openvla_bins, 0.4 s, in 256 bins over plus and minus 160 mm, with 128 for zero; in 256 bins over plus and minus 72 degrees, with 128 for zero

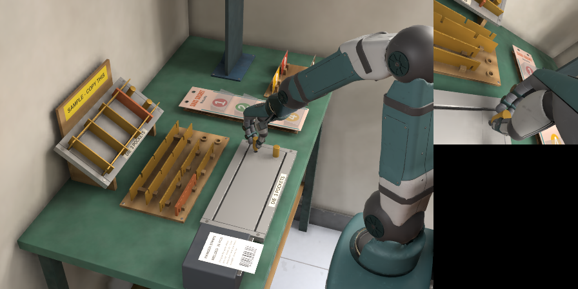R 100 -8 1407, 1 78 63, -56 -52 65, 9, tips 15 36 124, 22 59 125, 4 60 126. Camera 926, 0 -78 -63

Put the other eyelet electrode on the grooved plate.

127 129 128 128 128 128 0 128 129 128 128 128 128 128 127 128
